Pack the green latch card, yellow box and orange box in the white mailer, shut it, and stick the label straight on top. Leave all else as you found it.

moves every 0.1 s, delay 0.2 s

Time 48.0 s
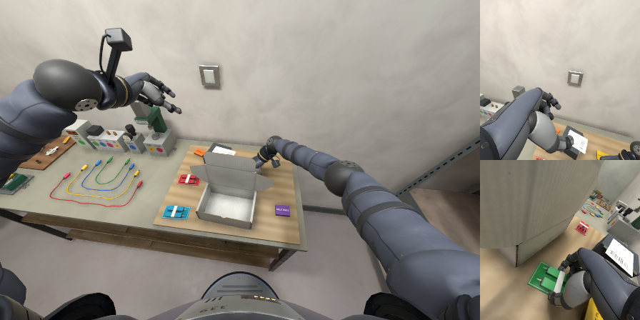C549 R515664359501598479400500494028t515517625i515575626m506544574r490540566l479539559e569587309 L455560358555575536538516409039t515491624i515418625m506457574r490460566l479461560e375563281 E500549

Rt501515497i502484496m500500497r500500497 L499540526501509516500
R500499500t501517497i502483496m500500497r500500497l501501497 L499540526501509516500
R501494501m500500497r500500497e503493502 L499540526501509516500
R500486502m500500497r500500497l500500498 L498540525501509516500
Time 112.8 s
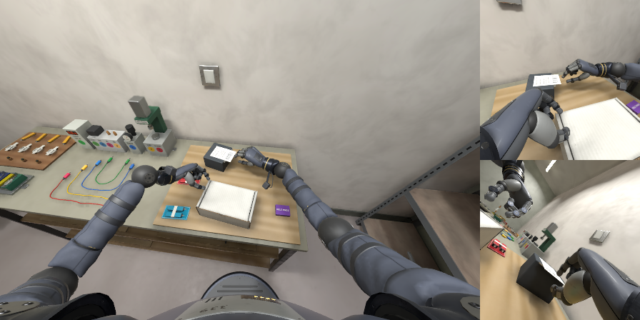C549 R500648382435561546443421524010t515529625i515564626m506544574r490540566l478539559e568618284 L466639342560579485472503404017t515476624i515430626m506456574r490459566l479461560e394615256 E500549

R495500503
R491500506
R486499509e489493511
R484500510t500505500i501495500e486491512
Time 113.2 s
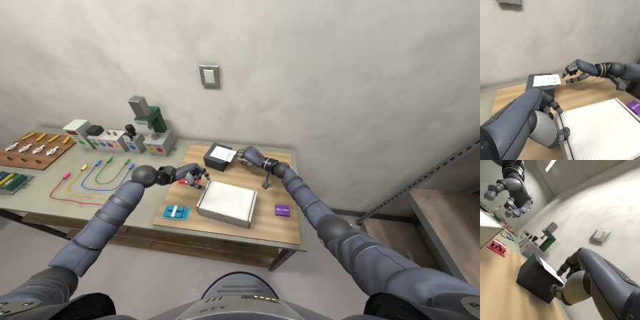C549 R499648382435561546443421524010t515529625i515564626m506544574r490540566l478539559e568618284 L466639342560579485472503404017t515476624i515430626m506456574r490459566l479461560e394615256 E500549

R486500509t500506500e485492511
R489500507500501500500i501494500e488494508
R494498504t500505500i501494500
R498497501t499505500i500495500
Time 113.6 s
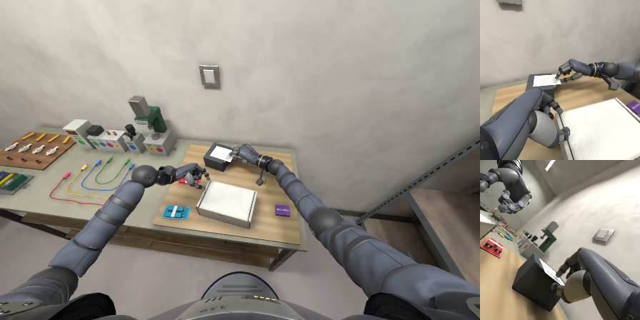C549 R494648386435561546443421524003t515534625i516560626m506544574r490540566l478539559e562615289 L466639342560579485472503404017t515476624i515430626m506456574r490459566l479461560e394615256 E500549

R500497500t499505500i500494500
R500497500t500505500i500495500
R499496500t500502499i500497499
R499497500t501506498i501493498m500500499r500500499l501500499
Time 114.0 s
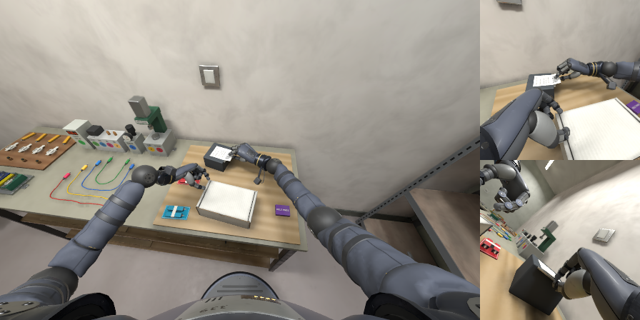C549 R492647387436560547444421524000t515538625i516555626m506544574r490540566l478539559e561614290 L466639342560579485472503404017t515476624i515430626m506456574r490459566l479461560e394615256 E500549

Rt502511496i502491496m500500497r500500497l501500497
R500498500t502513495i502490496
R499492500m500500497r500500497l501500497
R497485501i501492496m500500497r500500497
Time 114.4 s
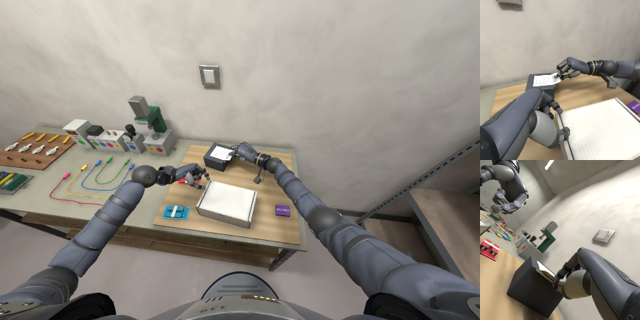C549 R492646387436561547444421524000t515539625i517551625m506544572r490540564l479539557e562614290 L466639342560579485472503404017t515476624i515430626m506456574r490459566l479461560e394615256 E500549

R496476501m500500497l500500498
R495469502i501493497m500500497r500500497l500500498
R494467502t501511496m500500497l500500498
R493468502m500500497r500501497l500501498
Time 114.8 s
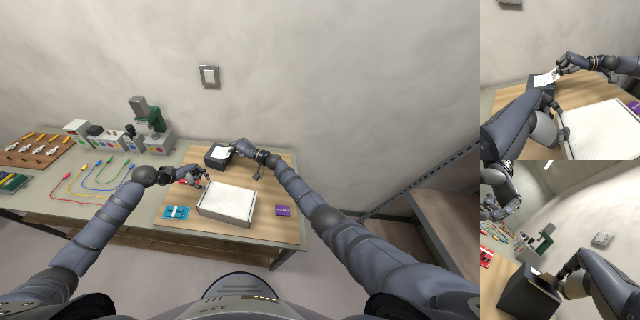C549 R490638388436561547443421524000t515539624i517550625m506544569r490540561l479539555e563614290 L466639342560579485472503404017t515476624i515430626m506456574r490459566l479461560e394615256 E500549

R494473502
R496480502t502511496i501494497m500500497l500501498
R498489501i501494497m500501498r500501499e505494505
hold
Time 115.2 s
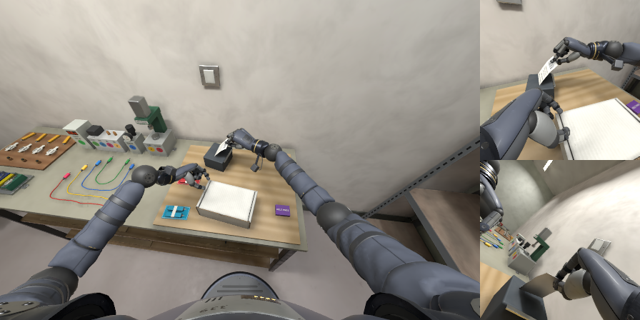C549 R488626389436561547443421525000t515539624i517549625m506544565r490541558l479540552e568611292 L466639342560579485472503404017t515476624i515430626m506456574r490459566l479461560e394615256 E500549

hold
R500500500i501494497m500501499r499501499l500501500
R500499499500499500500
R503497495500498499500
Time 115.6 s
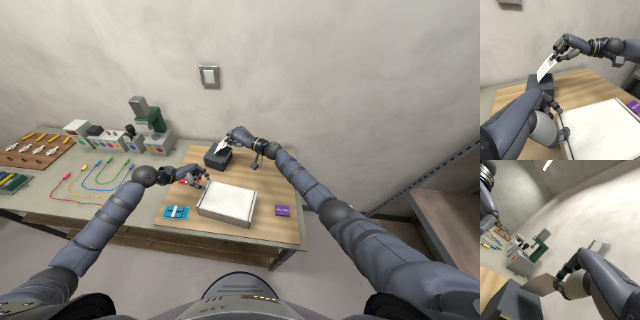C549 R488624389436561547444421524000t515539624i517549625m506545563r490542557l478541551e569610293 L466639342560579485472503404017t515476624i515430626m506456574r490459566l479461560e394615256 E500549

R508495490500496498500
R514490479499494496500
R517485467499493494500
R515483458499496493500
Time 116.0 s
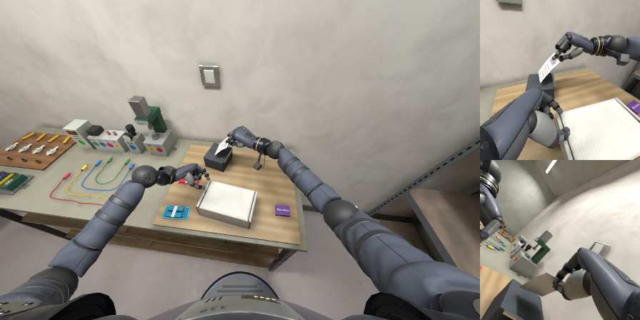C549 R490623386435562544441423522000t515539624i517549625m506546563r490542556l478542551e572610293 L466639342560579485472503404017t515476624i515430626m506456574r490459566l479461560e394615256 E500549

R511484455498499494500e554479491
R506488464499501496500
R503494477499502499500
R500497485499502500500
